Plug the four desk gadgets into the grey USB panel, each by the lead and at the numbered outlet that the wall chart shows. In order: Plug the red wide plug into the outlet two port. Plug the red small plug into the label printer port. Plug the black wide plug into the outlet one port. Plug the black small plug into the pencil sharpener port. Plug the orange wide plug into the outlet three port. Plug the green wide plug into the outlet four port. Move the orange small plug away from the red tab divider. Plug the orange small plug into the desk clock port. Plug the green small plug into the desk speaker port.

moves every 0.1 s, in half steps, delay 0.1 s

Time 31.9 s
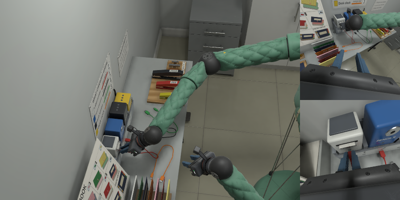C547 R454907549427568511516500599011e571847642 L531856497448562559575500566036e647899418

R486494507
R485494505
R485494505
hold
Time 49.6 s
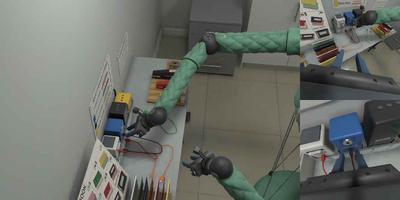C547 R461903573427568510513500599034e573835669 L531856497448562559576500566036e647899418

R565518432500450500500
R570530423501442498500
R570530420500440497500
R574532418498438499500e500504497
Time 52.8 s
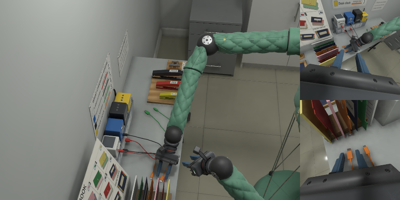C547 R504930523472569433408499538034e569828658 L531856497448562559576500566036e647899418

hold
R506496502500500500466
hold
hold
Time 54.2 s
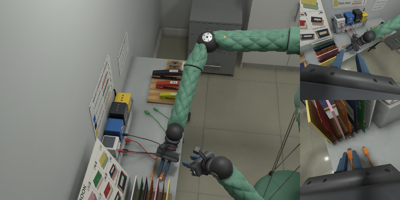C547 R504923524470569434409499541016e569824661 L531856497448562559576500566036e647899418

R533472584498530499500e543588606
R537484609500538500500e554592614
R539484619499542502500e561576609
R544490623500544500500e564566601
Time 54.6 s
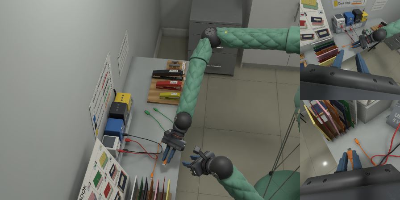C547 R510916540457569442419500559016e578837684 L531856497448562559576500566036e647899418

R544490626500544500500e566554595
R542490625500544500500e564542585
R544490629500546500500e565534581
R546492630500546500500e565528575
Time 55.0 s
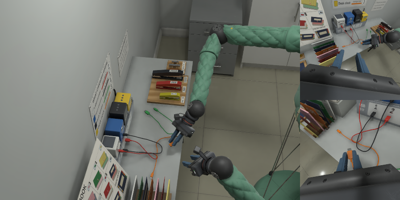C547 R518914566441569458441500581016e593848706 L531856497448562559576500566036e648899418

R546492630500544500500e563520568
R544492626502540501500e561510567
R542494616503536500500e557504560
R536494598501528498500e550504549
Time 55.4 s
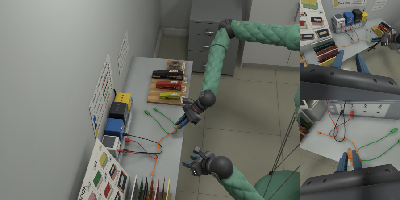C547 R527912593431569478469500595016e607852722 L531856497448562559576500566036e647899418

R531496583501522498500e544498544
R529500576501518498500e542498540
R528498575500516500500e544494538
R528498572500514500500e544494538
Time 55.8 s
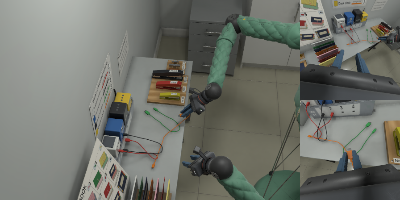C547 R533911612428569490486500599016e618851733 L531856497448562559576500566036e647899418

R528498575500512500500e545490537
R528500575500512500500e548492536
R528498572500512500500e548488536
R528498572500512500500e548488534
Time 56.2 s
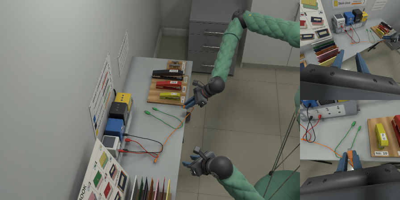C547 R539911627428569497496500600016e629849742 L531856497448562559576500566036e647899418

R525498572500510500500e549484535
R526498573500510500500
R526498571500510500500
R522498559500510500500
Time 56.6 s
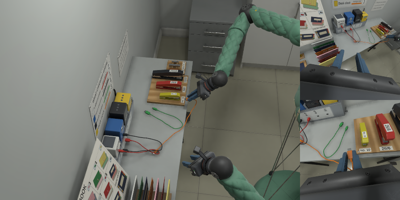C547 R544911641428569503504500600016e640846750 L531856497448562559576500566036e648899418

R514498542500508500500
R507498522
hold
hold
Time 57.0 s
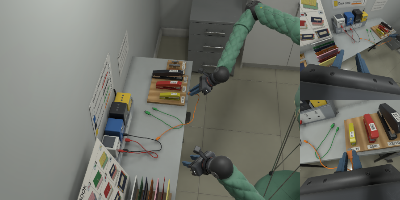C547 R547911650428569506509500600016e648845754 L531856497448562559575500566036e647899418

hold
hold
R504496501
R501496498
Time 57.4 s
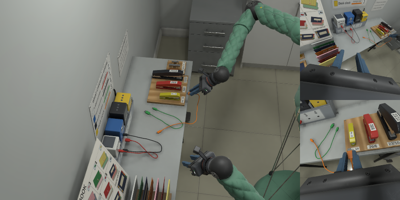C547 R547911651428569506509500600016e648845754 L531856497448562559576500566036e647899418

R495494490500502500500
R480494477e460508479
R456498462e437508466
R433502449502502501500
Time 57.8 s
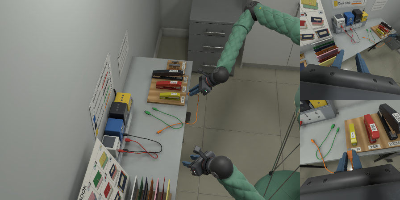C547 R545911649428569507510500600016e645845752 L531856497448562559575500566036e647899418

R416502438
R409502431500502500500e402524427
R404502427500502500500e401520422
R406504428e407520418
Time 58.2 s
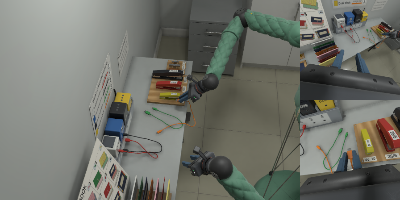C547 R528912636428569508511499599016e627849741 L531856497449562559575500566036e647899418

R407508430499502502500e413524414
R405510430499502502500e417522412
R408512433499502502500e423520409
R406516431499502502500e425522403
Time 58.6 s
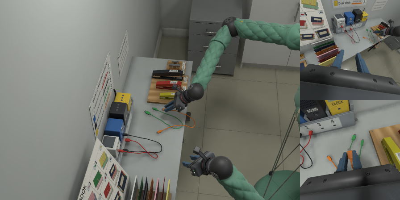C547 R508914621428569509513500599016e609853724 L531856497448562559575500566036e647899418

R407520430500502503500e429522398
R409520431502502501500e435518398
R412520434500502500500
R421518442499502502500
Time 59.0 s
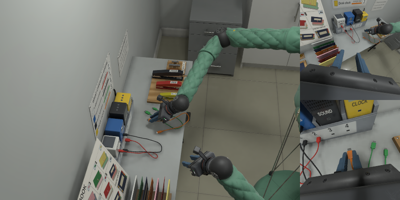C547 R488919606428569511514499599016e595856705 L531856497448562559575500566036e647899418

R436518452499502502500
R448512468
R461504484
R469500496
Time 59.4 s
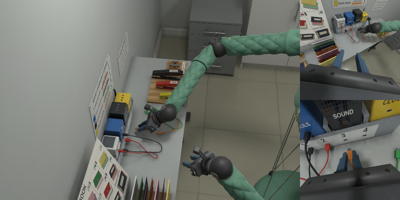C547 R473923596428569512516499599016e587859689 L531856497448562559576500566036e647899418

R473498503e487496473
R479498506
hold
hold
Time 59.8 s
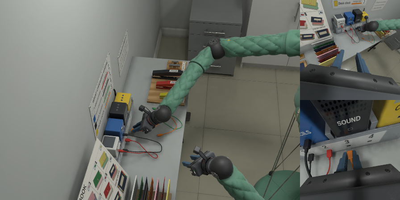C547 R467923595428569511516500599016e585858685 L531856497448562559575500566036e647899418

hold
hold
hold
hold
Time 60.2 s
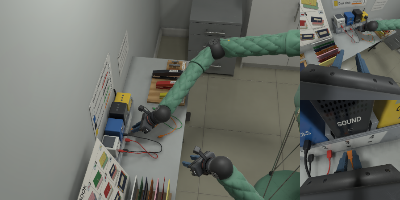C547 R466923595428569511516500599016e585858685 L531856497448562559575500566036e647899418

hold
hold
hold
hold
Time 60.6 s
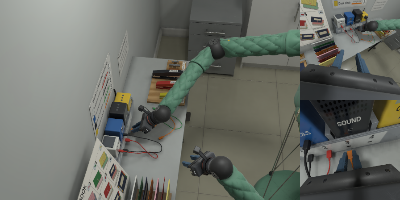C547 R466923595428569512516500599016e585858685 L531856497448562559576500566036e647899418

hold
hold
hold
hold
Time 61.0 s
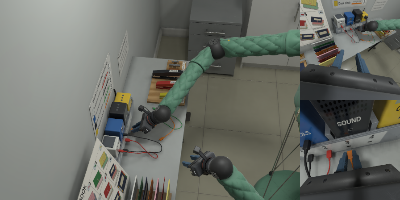C547 R466923595428569512516500599016e585858685 L531856497448562559576500566036e647899418

hold
R499496502
R495496503
R492496503
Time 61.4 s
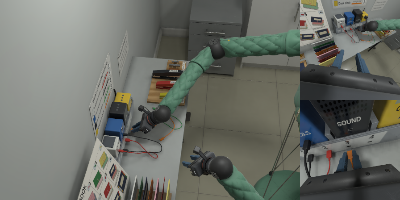C547 R466923595428569512516500599016e585858685 L531856497448562559576500566036e647899418

R492496503
R492496503
R492496503
R490496505
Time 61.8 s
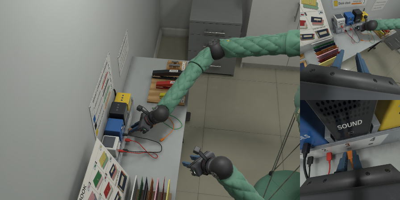C547 R464923596428569511515500599016e584858684 L531856497448562559576500566036e647899418

R488496505
R485496505
R483496507
R483496507
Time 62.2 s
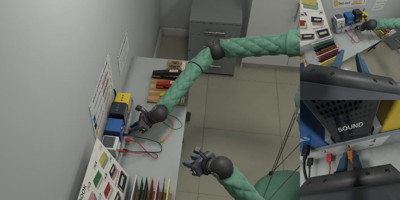C547 R463923596429570511516500599016e584858683 L531856497448562559576500566036e647899418

hold
hold
hold
hold
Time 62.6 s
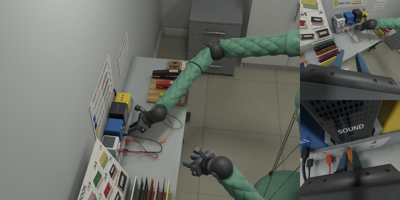C547 R462923596429570511515500599016e584858682 L531856497448562559576500566036e647899418

hold
hold
R497496503
R504496501
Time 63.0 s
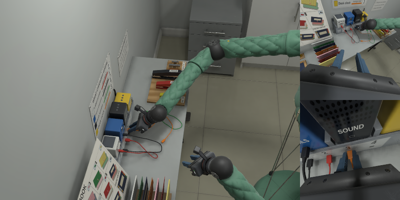C547 R462923596429570511515500599016e584858682 L531856497448562559576500566036e647899418

R506494500
hold
hold
R506494500500500500515
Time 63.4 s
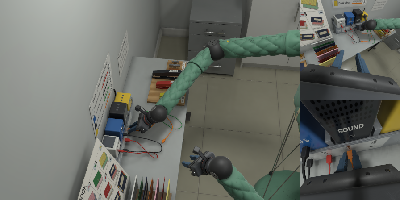C547 R462923596428569512516500599016e584858683 L531856497449562559576500566036e647899418

hold
hold
hold
R503496503
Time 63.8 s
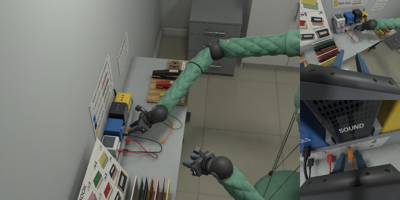C547 R463923595428569512516499599031e584858683 L531856497448562559576500566036e648899418

R513482501
R524466503499502502503
R537460519499508502500
R548468542500516500500e509490529
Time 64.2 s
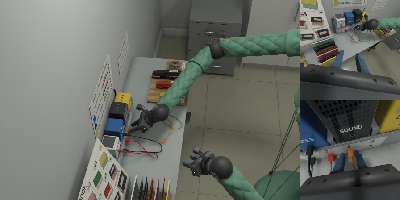C547 R465920595428569512516500599034e584857685 L531856497448562559576500566036e647899418

R558486577501528498500
R565500605501540498500
R570510620498544499500
R566512616498544499500
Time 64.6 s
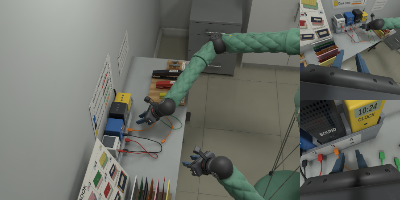C547 R476917610432569525534500594034e589857695 L531856497448562559576500566036e647899418

R555520598500538497500e522506533
R536524571501528498500e502482515
R516528543500518500500e493484499
R504528522500510500500
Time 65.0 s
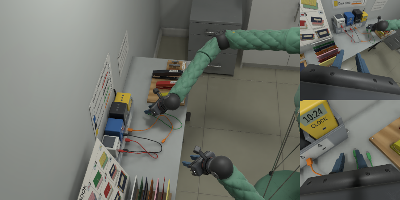C547 R486920629441570541557500582034e595857705 L531856497448562559575500566036e648899418

R501518508
R502502504500502500500
hold
hold
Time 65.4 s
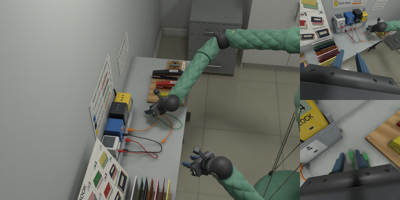C547 R487925632443570544561500580034e595857705 L531856497448562559576500566036e647899418

hold
hold
R500498500
hold
hold
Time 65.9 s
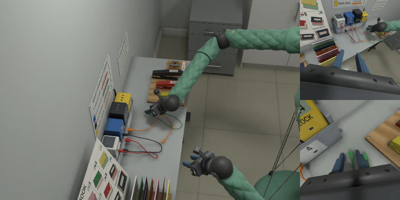C547 R487924632443570544561500579034e595857705 L531856497448562559576500566036e648899418

hold
R500504503
R499512504
R499518504
R498516506500498500500
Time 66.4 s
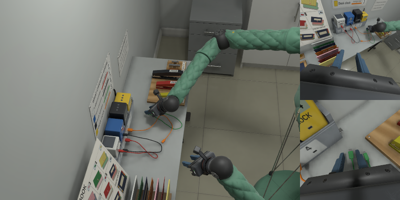C547 R486926632443570544561500579034e595857704 L531856497448562559576500566036e648899418

R499514504
R499512504
hold
R502500501
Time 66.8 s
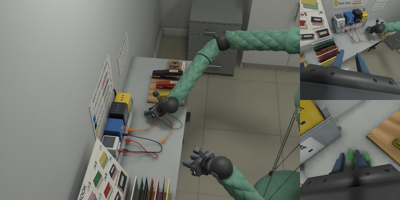C547 R485930633443570543560500580034e595859704 L531856497448562559576500566036e648899418

R502498501500500500466
hold
hold
hold
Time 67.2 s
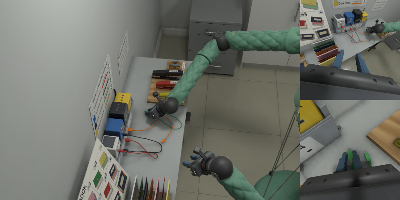C547 R485930633443570543560500580016e595859703 L531856497448562559576500566036e648899418

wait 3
R504480498500496500500
R504462493500492500500
R496456478500482500500
R485466463500472500500
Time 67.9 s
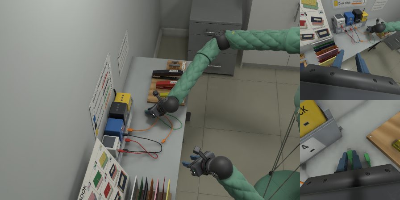C547 R485927632442570542558500582016e596858705 L531856497448562559576500566036e648899418

R469482441499460502500e482486481
R460494428499452502500e480486477
R461498429499454502500e478488473
R465498443499462502500e483496474
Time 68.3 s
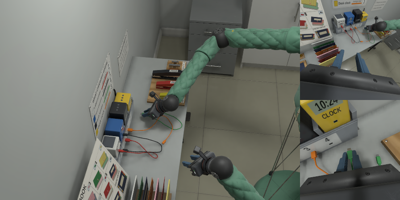C547 R480923621433569526535499594016e593854703 L531856497448562559575500566036e648899418

R471498467499476502500
R473496485499486502500
R476496497
R476496503500498500500
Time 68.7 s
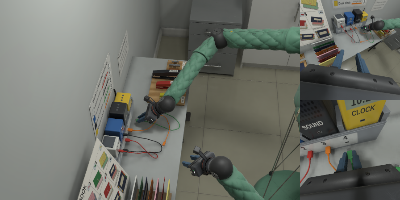C547 R473923612429569512516500599016e591852700 L531856497448562559576500566036e647899418

hold
hold
R503498503
hold
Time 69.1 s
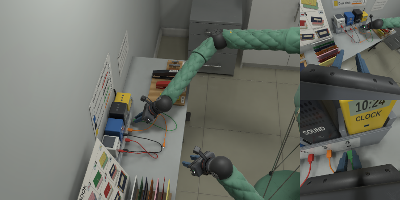C547 R469923612429569511515500599016e590852699 L531856497448562559576500566036e648899418

hold
hold
hold
hold
